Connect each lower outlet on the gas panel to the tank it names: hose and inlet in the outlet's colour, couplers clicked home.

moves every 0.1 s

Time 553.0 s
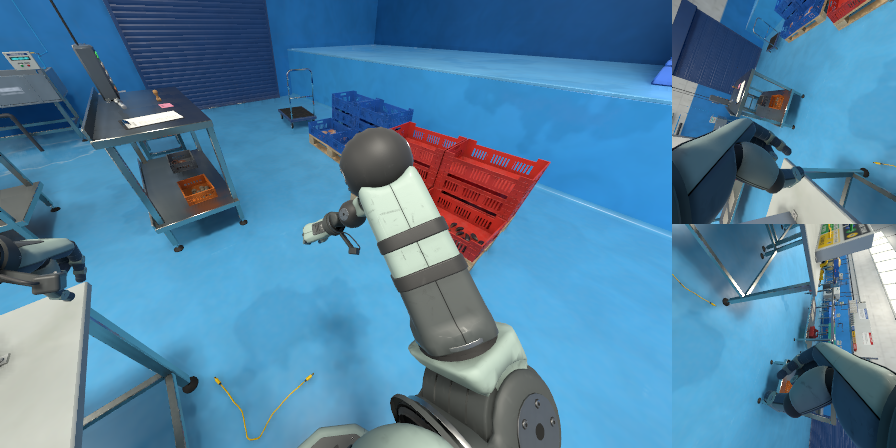C542 R482625372491587549402500481011t512523604i513556605m506537562r491533556e512531315 L397575298480598495528500404011t513477604i513444605m506464563r492466556e460506227 E465541

R500521499e499523501 L500522498e498522502
R500524499e499525502 L500524499e499523503
R500527499e499526503 L500527499e498523504
R500523499e500524502 L500523499e498522502
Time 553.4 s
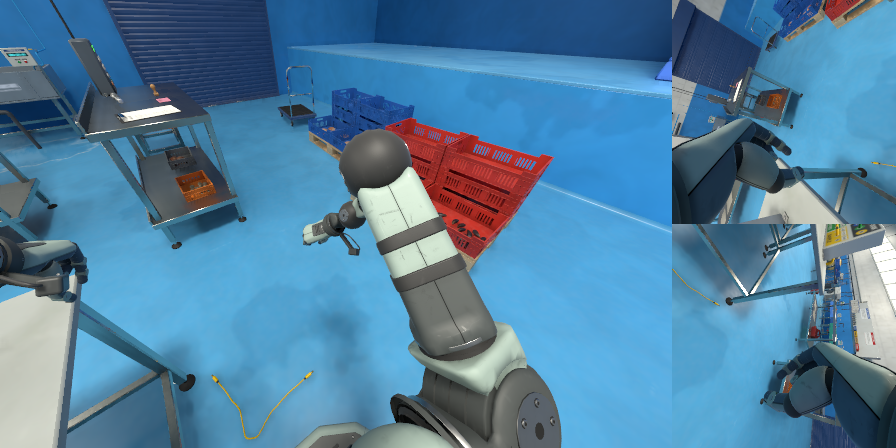C542 R482626372491587549402500481011t512523604i513556605m506537562r491533556e512532315 L397576298480598495528500404011t513477604i513444605m506464563r492466556e460506228 E465541

R500521499e500523501 L500522499e498522501
R500519498e500522500 L501520498e499522501
R500521498e499523501 L500522498e499522502
R500520499e499522501 L500520499e498521502
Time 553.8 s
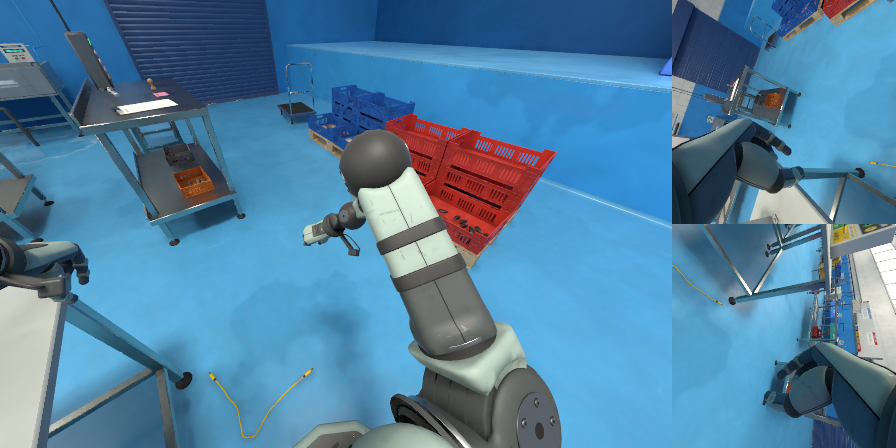C542 R482626372491587549402500481011t512523604i513556605m506537562r491533556e512532315 L397576298480598495528500404011t513477604i513444605m506464563r492466556e460506228 E465541

R500520499e500522501 L500521499e498521502
R500519499e500521500 L500519499e499521501
R500520499e500522501 L500520498e499522501
R500519499e500522501 L500519498e499521501
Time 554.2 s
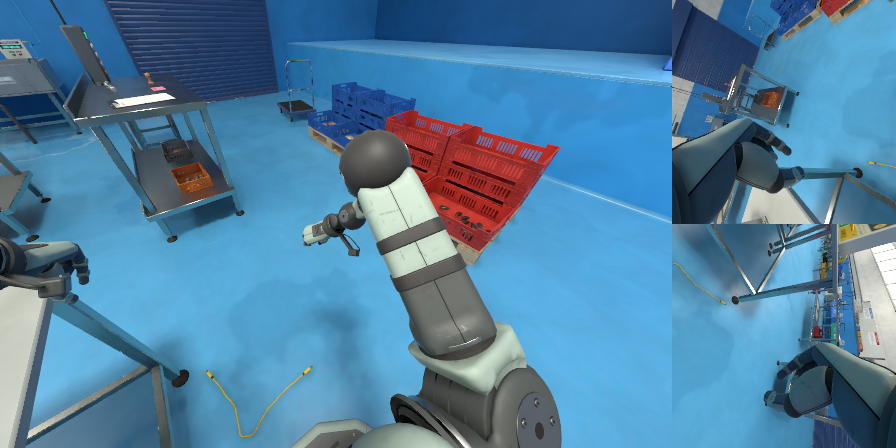C542 R482626372491587549402500481011t512523604i513556605m506537562r491533556e512532315 L397576298480598495528500404011t513477604i513444605m506464563r492466556e460506228 E465541

R500519499e500521501 L500519499e498521501
R500520499e499522501 L500521499e498521502
R500520499e499522501 L500521499e498521502
R500520499e499522501 L500520499e499521502
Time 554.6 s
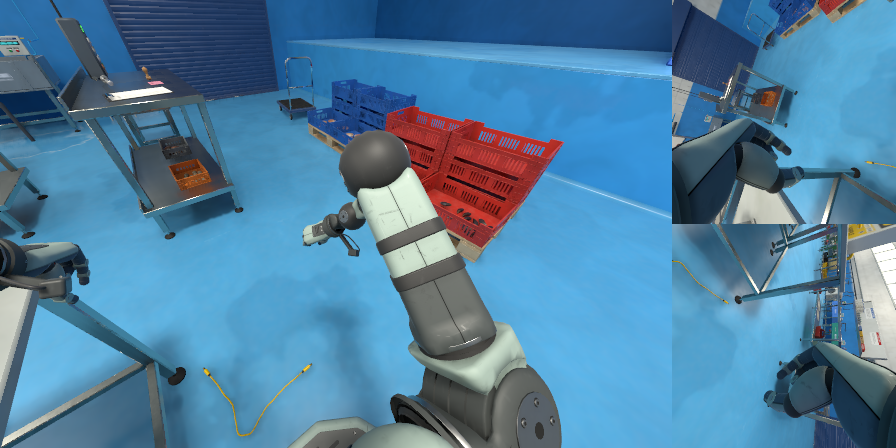C542 R482626372491587549402500481011t512523604i513556605m506537562r491533556e512532316 L397576298480598495528500404011t513477604i513444605m506464563r492466556e460506228 E465541

R500519499e500522501 L500519499e499521501
R501519499e500522501 L500520499e499521501
R501519499e500521500 L500519499e498521501
R500519499e500522500 L500519499e499521501
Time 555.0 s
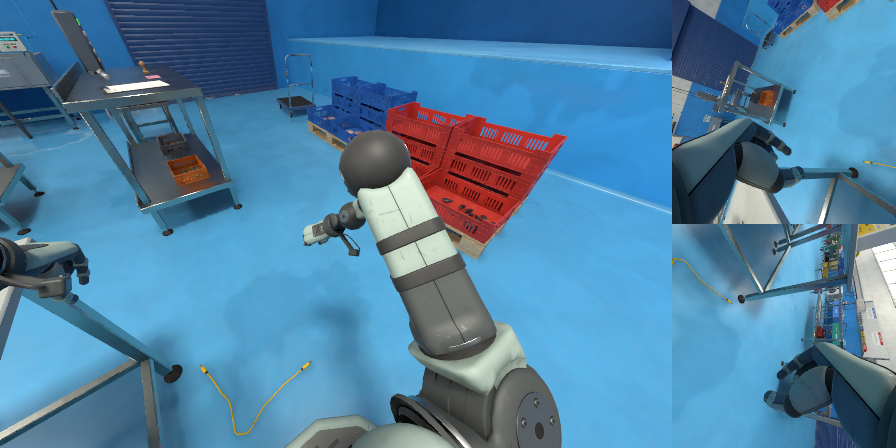C542 R482626372491587549402500481011t512523604i513556605m506537562r491533556e512532316 L397576298480598495528500404011t513477604i513444605m506464563r492466556e460506228 E465541

R500521499e500523501 L500521499e499522501
R500521499e500523501 L500521499e499522501
R500519499e500522500 L501520499e499521501
R500520499e499522501 L500521498e499521501
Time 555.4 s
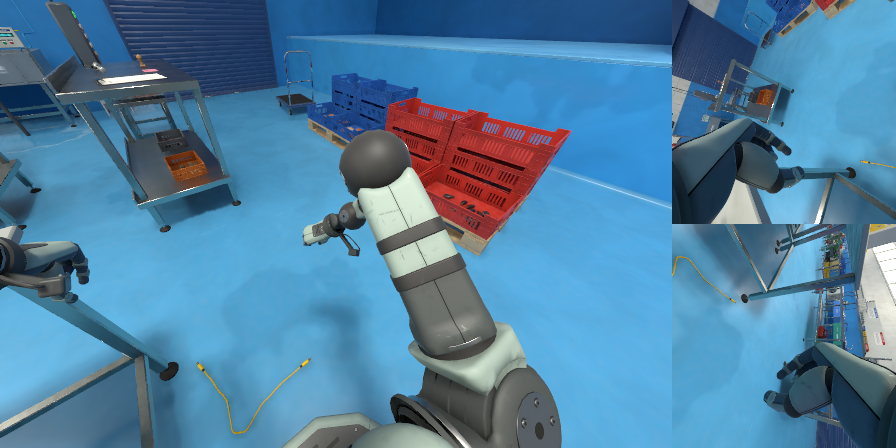C542 R482626372491587549402500481011t512523604i513556605m506537562r491533556e512532315 L397576298480598495528500404011t513477604i513444605m506464563r492466556e460506228 E465541

R500520499e499522501 L500520498e498521501
R500519500e500521500 L500519499e498521501
R500519499e500522500 L500520499e499522501
R500520499e500522500 L500521499e499522502
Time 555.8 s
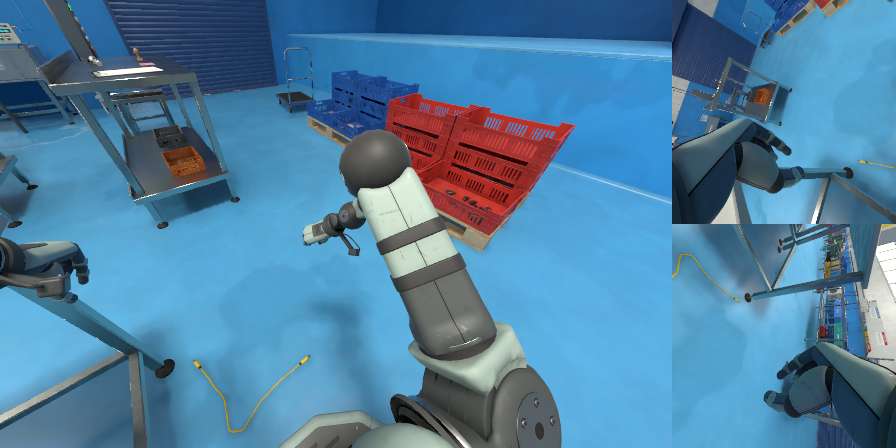C542 R482626372491587549402500481011t512523604i513556605m506537562r491533556e512532315 L397576298480598495528500404011t513477604i513444605m506464563r492466556e460506228 E465541

R500520499e500522501 L500521499e499522502
R500522500e500523501 L500522499e498522502
R500521499e500523501 L500521499e498522501
R500520499e499523500 L500521499e498522501
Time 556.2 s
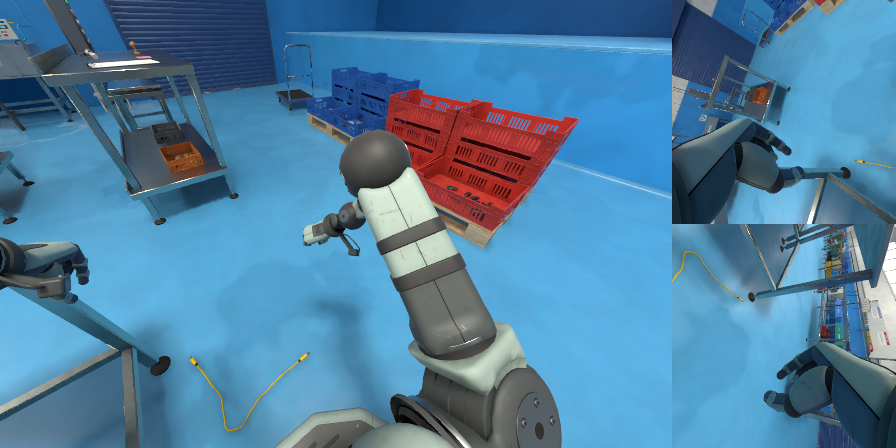C542 R482626372491587549402500481011t512523604i513556605m506537562r491533556e512532316 L397576298480598494528500404011t513477604i513444605m506464563r492466556e460506228 E465541

R500519499e499522500 L500520499e499522501
R500521499e500523501 L500520499e499522501
R500522499e500523501 L500521499e499522501
R500521499e500523501 L500522499e499522501
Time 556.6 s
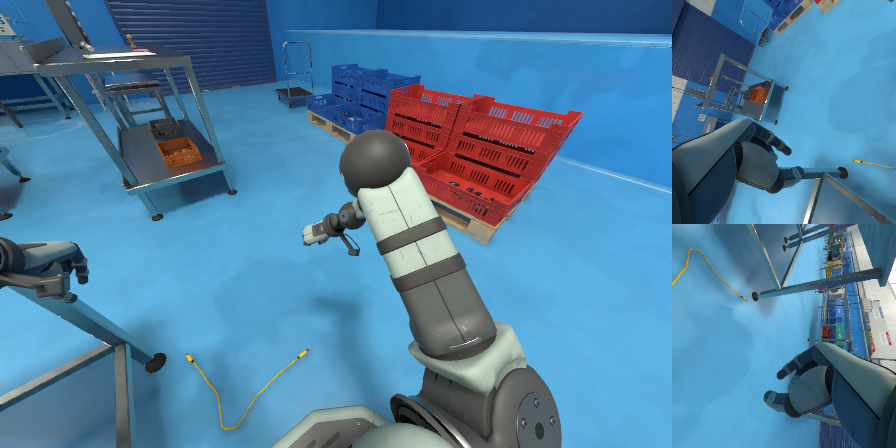C542 R482626372491587549402500481011t512523604i513556605m506537562r491533556e512532316 L397576298480598495528500404011t513477604i513444605m506464563r492466556e460506228 E465541

R500520500e500522501 L500521499e499522501
R500518500e500521500 L500518499e499521501
R500516499e500519499 L500515499e499521500
R500511499e500515498 L501512500e499518499
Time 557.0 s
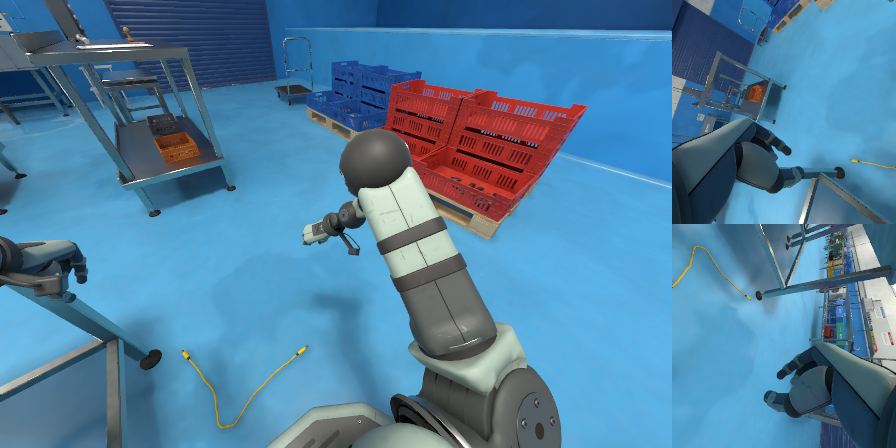C542 R482625372491587549402500481011t512523604i513556605m506537562r491533556e512531315 L397575298480598494528500404011t513477604i513444605m506464563r492466556e460506228 E465541

R500508499e500511499 L501509499e499512500
R500505499e499507501 L500505499e499506501
L500503499e498503502
hold
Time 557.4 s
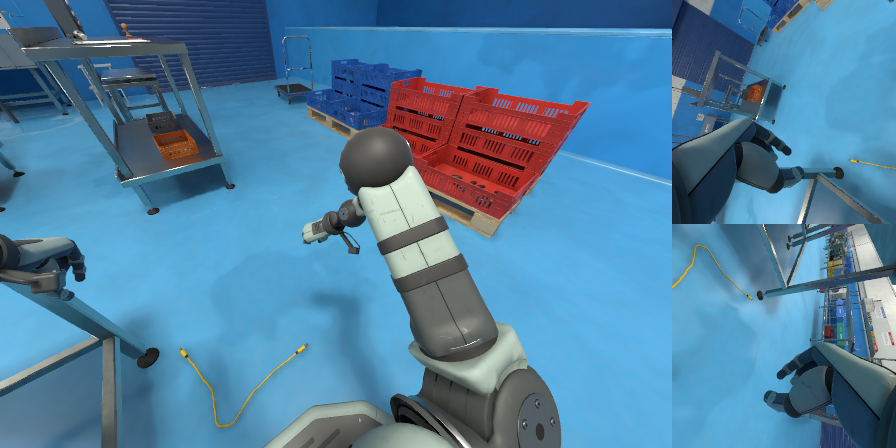C542 R482624372491587549402500481011t512523604i513556605m506537562r491533556e512531315 L397574298480598495528500404011t513477604i513444605m506464563r492466556e460506227 E465541

hold
hold
R500501500 L500501499
R500505500e500506501 L500505499e499505502
R500510499e500512501 L500510499e499511502
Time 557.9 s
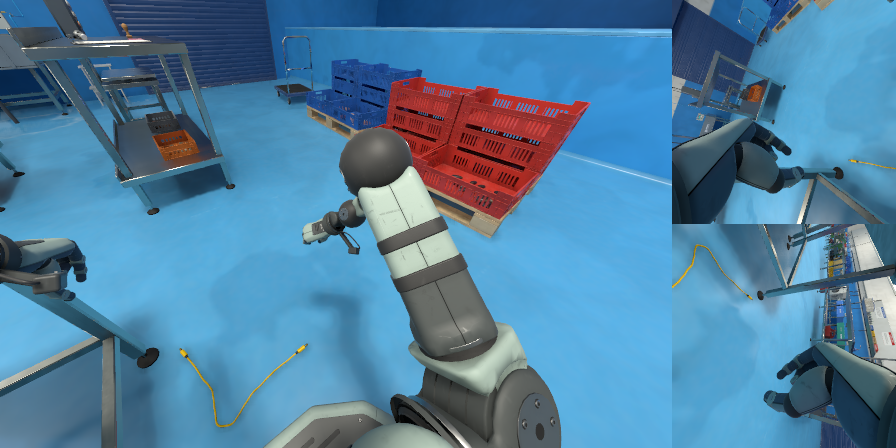C542 R482625372491587549402500481011t512523604i513556605m506537562r491533556e512531315 L397575298480598495528500404011t513477604i513444605m506464563r492466556e460506227 E465541

R500516499e500518500 L500516499e499518501
R500520500e500522501 L500520499e498521501
R500525500e500525503 L500525499e498523502
R500525499e499525503 L500526500e498522503
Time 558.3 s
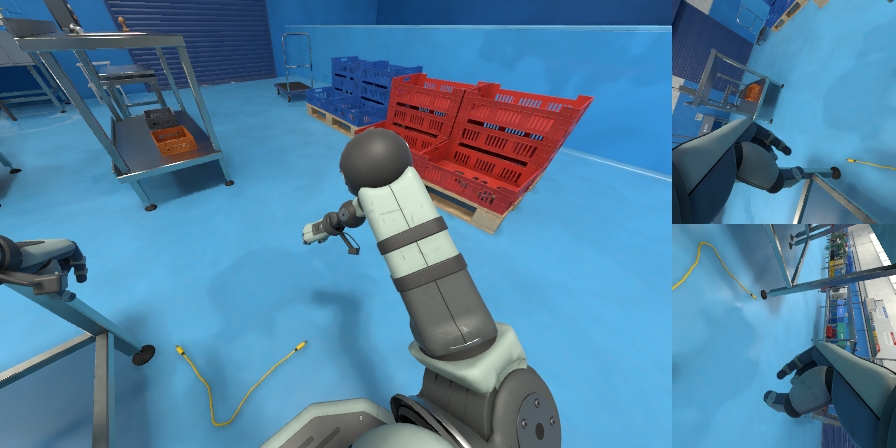C542 R482625372491587549402500481011t512523604i512556605m506537562r491533556e512532315 L397575298480598495528500404011t513477604i513444605m506464563r492466556e460506228 E465541

R500523499e499524502 L500524500e499522503
R500520500e499522501 L500521499e499521502
R500518500e500521500 L500519498e499521501
R500519499e500521500 L500519499e499521501
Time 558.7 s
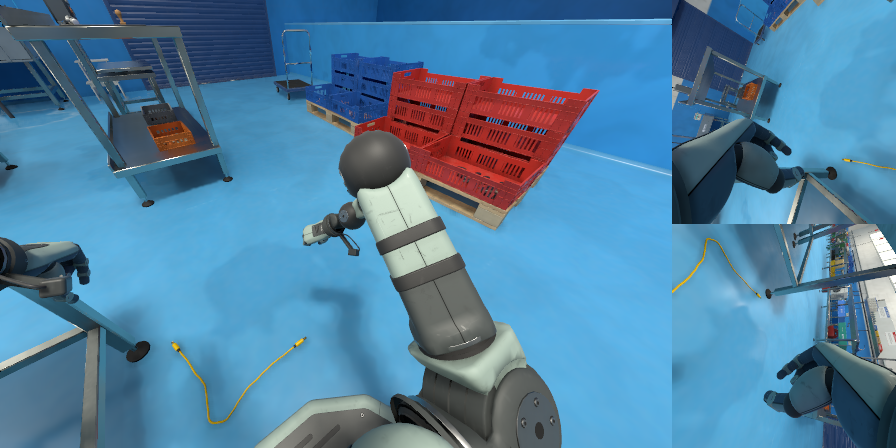C542 R482626372491587549402500481011t512523604i513556605m506537562r491533556e512532316 L397576298480598495527500404011t513477604i513444605m506464563r492466556e460506228 E465541

R500521499e500522501 L500520499e499521501
R500520499e500522501 L500520499e499521501
R500519500e500521500 L500520499e499521501
R500520500e500522500 L500520499e499521501
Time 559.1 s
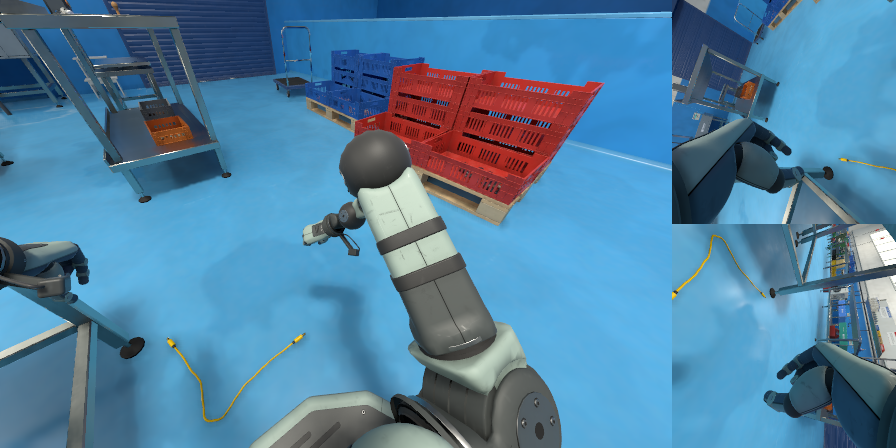C542 R482626372491587549402500481011t512523604i513556605m506537562r491533556e512532316 L397576298480598495528500404011t513477604i513444605m506464563r492466556e460506228 E465541

R500520500e499522501 L500520500e498521501
R500520499e500521500 L500520500e498521501
R500520499e500522500 L500521499e499522501
R500521499e500523500 L500522499e499522501
